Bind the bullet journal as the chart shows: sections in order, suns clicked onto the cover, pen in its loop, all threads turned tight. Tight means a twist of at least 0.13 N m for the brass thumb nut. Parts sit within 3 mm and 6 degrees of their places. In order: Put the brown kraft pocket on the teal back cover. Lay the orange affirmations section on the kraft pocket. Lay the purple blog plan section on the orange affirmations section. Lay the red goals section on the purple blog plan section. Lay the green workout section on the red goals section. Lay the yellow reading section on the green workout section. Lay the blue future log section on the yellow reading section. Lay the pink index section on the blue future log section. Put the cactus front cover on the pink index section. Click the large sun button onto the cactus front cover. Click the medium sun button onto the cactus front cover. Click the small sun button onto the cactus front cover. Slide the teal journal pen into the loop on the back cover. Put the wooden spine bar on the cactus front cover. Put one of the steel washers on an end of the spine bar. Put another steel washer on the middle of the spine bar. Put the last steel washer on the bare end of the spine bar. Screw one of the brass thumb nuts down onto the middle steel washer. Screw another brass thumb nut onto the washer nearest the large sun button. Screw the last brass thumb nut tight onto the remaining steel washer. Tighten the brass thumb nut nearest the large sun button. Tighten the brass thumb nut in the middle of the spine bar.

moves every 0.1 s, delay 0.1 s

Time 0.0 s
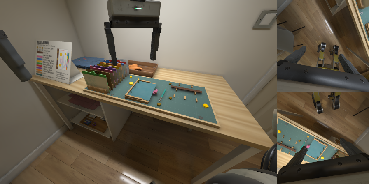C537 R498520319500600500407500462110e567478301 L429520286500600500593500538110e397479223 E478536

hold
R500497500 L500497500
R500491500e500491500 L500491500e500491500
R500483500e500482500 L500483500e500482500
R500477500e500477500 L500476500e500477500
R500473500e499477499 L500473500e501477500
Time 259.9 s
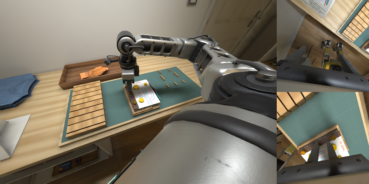C548 R490582333500600500483500599026e561536340 L411515238500600500575500566110e400486171 E459548

R503500491500442500500e503495500
R502500492500442500500
R502500493500442500500
R502500495500443500500
R502502497500443500500
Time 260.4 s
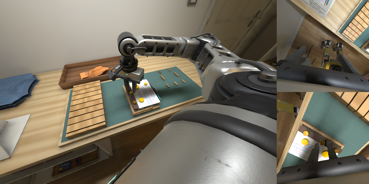C548 R491581329499600500405500532026e562535340 L411515238500600500575500566110e400486171 E459548

R501503499500442500500
R500505500500442500500
R500506500500442500500
R500507500500442500500e500499500
R500507500500446500500e500498500
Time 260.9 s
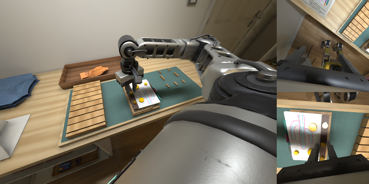C548 R492584328500600499427500432026e563536340 L411515238500600500575500566110e400486171 E459548

R500505501500466500500
R500502500
hold
hold
hold
R499500500500500500474
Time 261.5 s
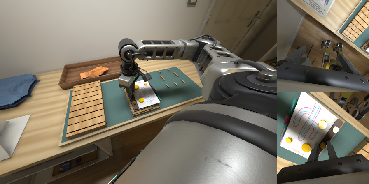C548 R492586329500600499460500409026e563536340 L411515238500600500575500566110e400486171 E459548

R498500500500504500500
R498500500500525500500
R498500500501547500500
R498500500501558500500
R499500500500561500500
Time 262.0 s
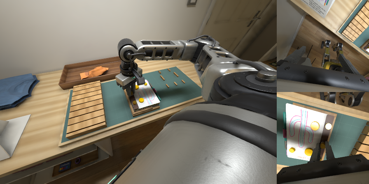C548 R491586328500600500431500428016e562537340 L411515238500600500575500566110e400486171 E459548

R499500501500562501500
R499500501500561500500
R499500501500560500500e499500500
R499500501500561500500
R499500501500561500500
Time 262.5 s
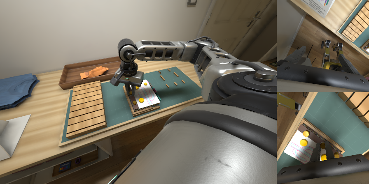C548 R491586328500600499409500542016e562538340 L411515238500600500575500566110e400486171 E459548

R500500501501560500500
R500500501500560500500e500499500
R500500500500561500500
R500500500500561500500
R500500500500560500500
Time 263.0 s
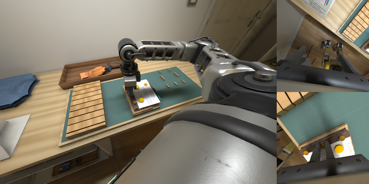C548 R491586329500600500487500599016e562538340 L411515238500600500575500566110e400486171 E459548

R500500500500560499500
R500500500500561499500
R500500499500561500500
R500500499500560500500e500499500
R500500499500560500500
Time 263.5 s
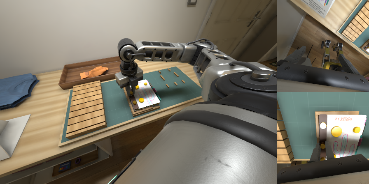C548 R491586329500600500584500554016e562540339 L411515238500600500575500566110e400486171 E459548

R500500499500560500500
R500500499499560500500
R499500499499561500500
R499500499500561500500
R499500499500556500500e500498501
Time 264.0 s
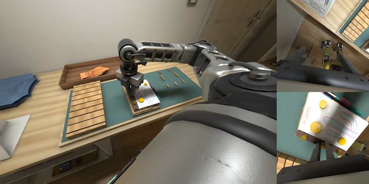C548 R491586329500600500579500439016e562540339 L411515238500600500575500566110e400486171 E459548

R499500499500535500500
R499500500500513500500
hold
hold
R499500500499500500510
R499500500499500500506
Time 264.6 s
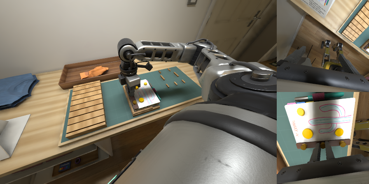C548 R491586329501600500547500412016e561540340 L411515238500600500575500566110e400486171 E459548

hold
hold
hold
hold
R500500500500495500500
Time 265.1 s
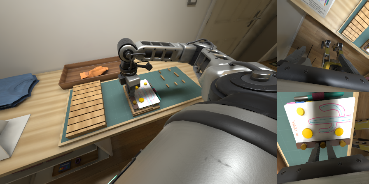C548 R491586329501600500546499411022e561540340 L411515238500600500575500566110e400486171 E459548

R500500500500475501500
R500500500500453501500
R500500500500442500500
R500500500501440500500
R500500500501440500500
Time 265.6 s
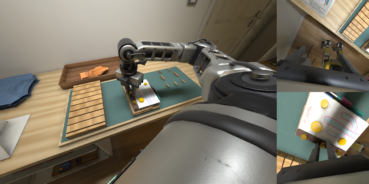C548 R491586328500600500592500461022e562539340 L411515238500600500575500566110e400486171 E459548

R500500500500441500500
R500500500500440500500
R500500500500440500500
R500500500500440500500e501494501
R500500500500440500500
